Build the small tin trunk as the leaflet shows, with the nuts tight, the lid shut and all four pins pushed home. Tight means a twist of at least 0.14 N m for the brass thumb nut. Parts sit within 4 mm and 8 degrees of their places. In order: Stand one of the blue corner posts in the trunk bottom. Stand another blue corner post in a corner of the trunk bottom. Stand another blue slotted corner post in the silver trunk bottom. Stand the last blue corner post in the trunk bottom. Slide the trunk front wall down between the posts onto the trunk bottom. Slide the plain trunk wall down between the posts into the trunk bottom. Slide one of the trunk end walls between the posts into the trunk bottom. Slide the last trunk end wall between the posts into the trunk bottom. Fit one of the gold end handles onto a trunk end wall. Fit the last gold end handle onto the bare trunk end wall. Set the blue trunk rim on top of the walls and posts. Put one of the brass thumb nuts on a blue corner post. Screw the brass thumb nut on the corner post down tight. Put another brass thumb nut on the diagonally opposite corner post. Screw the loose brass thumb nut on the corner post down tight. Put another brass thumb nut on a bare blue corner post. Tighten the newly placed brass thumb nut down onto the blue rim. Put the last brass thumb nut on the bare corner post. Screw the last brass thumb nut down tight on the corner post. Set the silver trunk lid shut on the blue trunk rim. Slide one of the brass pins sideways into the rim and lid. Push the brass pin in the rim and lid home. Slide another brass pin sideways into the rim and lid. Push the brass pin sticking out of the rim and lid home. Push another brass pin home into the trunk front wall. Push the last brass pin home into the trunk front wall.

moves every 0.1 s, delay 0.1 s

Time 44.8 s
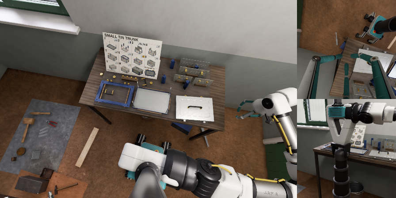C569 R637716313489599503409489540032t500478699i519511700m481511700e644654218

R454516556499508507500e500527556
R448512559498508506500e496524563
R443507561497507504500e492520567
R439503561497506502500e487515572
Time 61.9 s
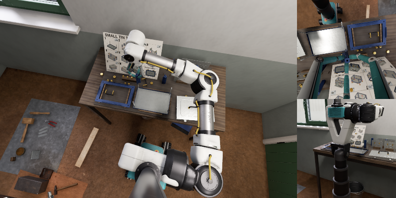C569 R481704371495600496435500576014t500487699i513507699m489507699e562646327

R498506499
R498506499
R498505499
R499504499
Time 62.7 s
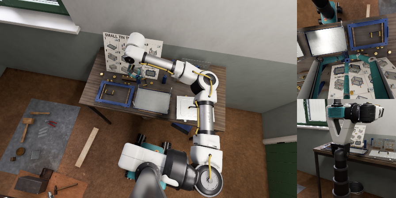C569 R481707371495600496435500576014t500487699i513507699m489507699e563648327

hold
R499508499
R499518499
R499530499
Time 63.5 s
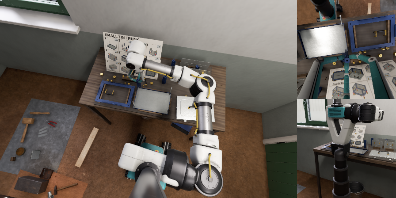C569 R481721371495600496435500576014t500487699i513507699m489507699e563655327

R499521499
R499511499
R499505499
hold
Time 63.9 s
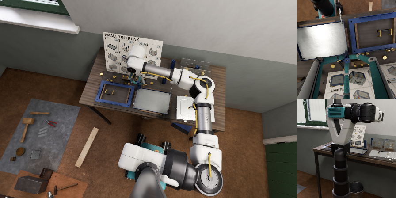C569 R481728371495600496435500576014t500487699i513507699m489507699e563659326

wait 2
R498500499499501499500
R498502500
R498504500499501499500
R499506500
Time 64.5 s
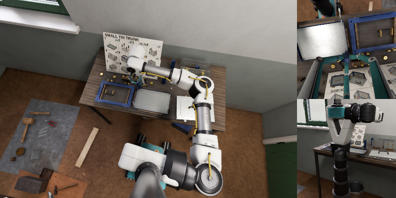C569 R481729371496600495435501576014t500487699i513507699m489507699e562659326

R499506499
R499506499
R499504499
hold
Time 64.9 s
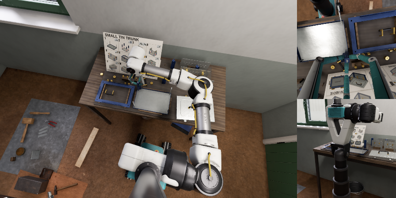C569 R481731371496600495436501576014t500487699i513507699m489507699e562660326

hold
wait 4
Rt500505498i495494498m503498499
Rt500501500i500500501m500500501
Rt500499500i501500500m499501500
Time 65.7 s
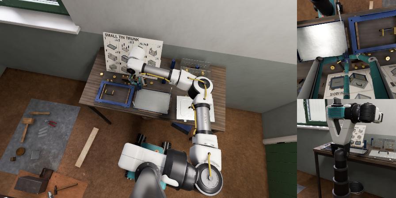C569 R481732371496600495436501576015t500487699i513507699m489507699e562661326

Rt500498500i501501500m499501500
Rt500498500i501501499m498501499
Rt500497500i502501500m497501500
Rt500494500i505503500m494503500
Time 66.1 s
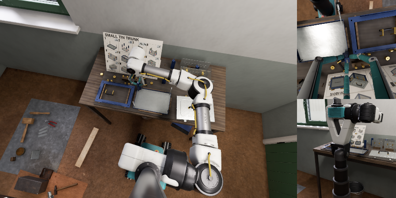C569 R481732371496600495436501576019t500484700i515509699m488508699e562661326

Ri504502500
Ri502501500
Rt500499500
Rm499500500
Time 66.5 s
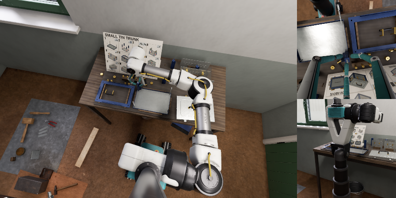C569 R481732371496600495436501576031t500478700i519511699m481511699e562661326

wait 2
R499489499t500499500i501500500m499501500
R499477499
R502463501500501500500
R508458502500503499500
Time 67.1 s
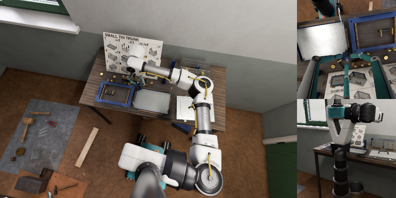C569 R481727371496600495436501576032t500477700i519511699m480511699e562659326

R520460505500507499500
R532468508500512499500
R541479510500516498500e528486495
R545489511501520498500
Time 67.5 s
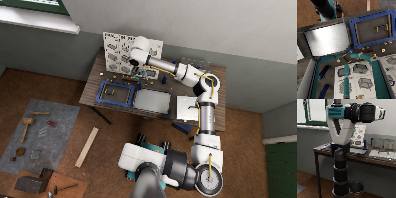C569 R489715373496600496443502582033t500477700i520511699m480512699e567653326

R544496511501521498500
R542502510501522498500
R541504511501523498500
R541506511501523498500
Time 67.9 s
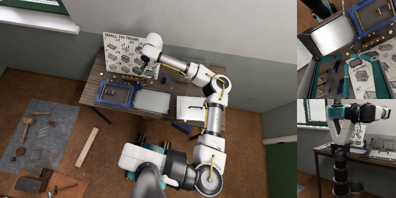C569 R504714378498600497466502594033t500477700i520511699m480512699e577650324

R543507511501522498500
R545508511501521498500
R544510511501518498500
R540512511501515499500e522503490
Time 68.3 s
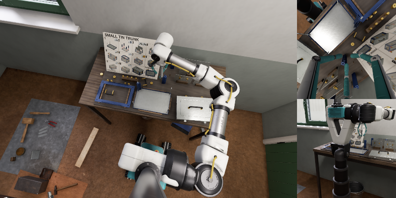C569 R520716382499600499492501600033t500477700i520511699m480512699e586652320

R528515507501509499500e516505492
R516515504501505499500
R505511501
hold
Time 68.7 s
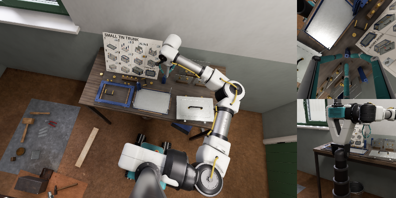C569 R529722385500600500503500600033t500477700i520511699m480512699e592654318

R498501500500500500500
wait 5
R498498499
hold
hold
R498509499
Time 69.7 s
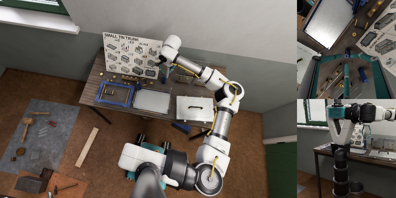C569 R529723385500600500503500600033t500477700i520511699m480512699e592655318

R499521499
R499535499
R499541500
R499543500
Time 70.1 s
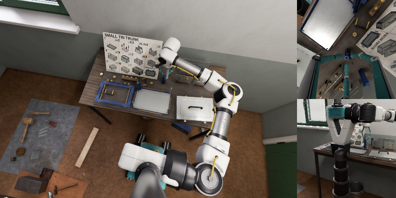C569 R529728385500600500503500600033t500477700i520511699m480512699e592658318

R498540499
R499532499
R499524499
R499512499
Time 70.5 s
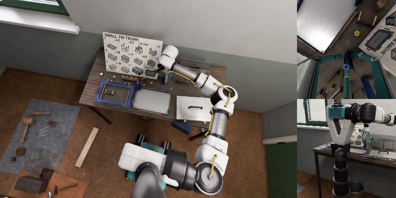C569 R529743385500600500503500600033t500477700i520511699m480512699e591666317

R499505499
hold
hold
hold
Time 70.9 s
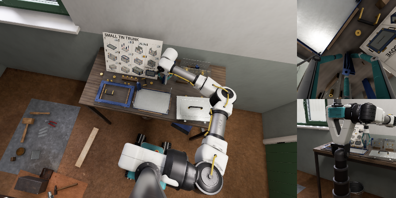C569 R529747385500600500503500600033t500477700i520511699m480512699e591668317

Rt500503500i498499500m502499500
Rt500506500i496498500m504498500
Ri496498500m504498500
Rt500506500i496498500m504498500
Rt500506500i496498500m504498500
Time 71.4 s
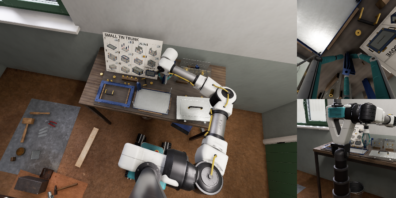C569 R529746385500600500503500600024t500483700i516509699m484510699e591668317

Rt500506500i496498500m504498500
Rt500501500i496498500m504498500
Rt500502499i498499499m502498499
Rt500506497i493496497m507496497
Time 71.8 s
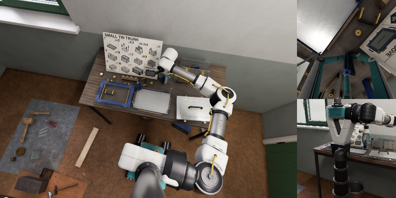C569 R529746385500600500503500600016t500488700i514508700m487508700e591668317

Rt500511496i488493495m512493495
hold
Rt500507498i490494496m510495497
Rt500505499i491495497m508496498
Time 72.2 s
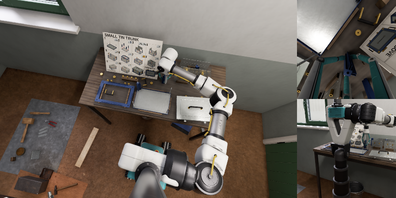C569 R529746385500600500503500600014t500490699i513508699m488507699e591668317

hold
Rm508496497
hold
R498497499
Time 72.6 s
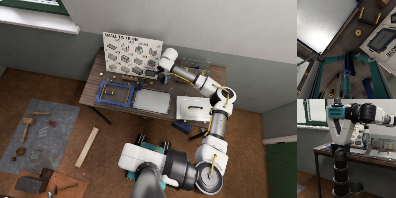C569 R529746385500600500503500600014t500489699i513508699m488507699e591668317

R498489499e501491501
R498479499500499500500
R500468497500497500500
R501462493500494500500
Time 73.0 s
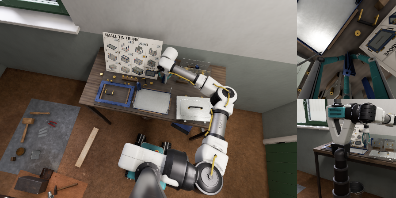C569 R529744385500600500503500600014t500489699i513507699m488507699e591666317

R504458486500485500500
R506458478500476500500
R508460474500468500500t500507497i489494496m510496496
R508464473500465500500t500508497i488494496m512495496
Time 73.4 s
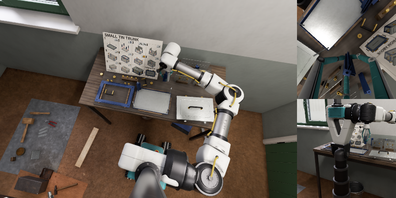C569 R531730381500600500488500599014t500489699i513507699m488507699e596659315

R508467475500463500500i487493495e518482490
R507470476499463500500m512494496e519483488
R507470476500463499500
R506473475499464499500i488494496
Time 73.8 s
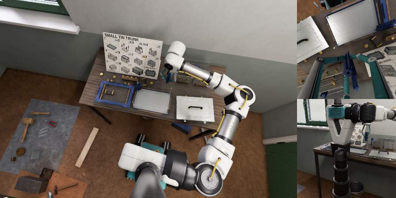C569 R534719373499600501447499585013t500490699i513507699m488508699e603653312

R507475476500467499500
R506480478499472500500
R506490480499479500500
R504499483499485500500
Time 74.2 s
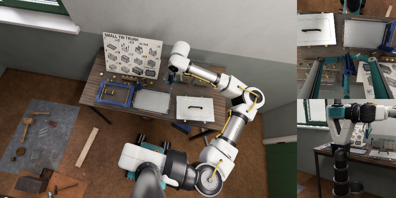C569 R537710364500600501418499557013t500490699i513508699m488508699e609649308

R502508489500491500500i487494495
R500512494500495500500
R499509498t500504499i491496497m508497497
hold
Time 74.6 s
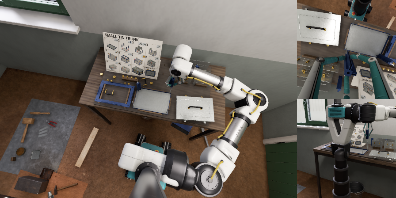C569 R538712360500600500410499544013t500490699i513508699m488508699e611650306

R499500499i490496497
hold
hold
hold
hold
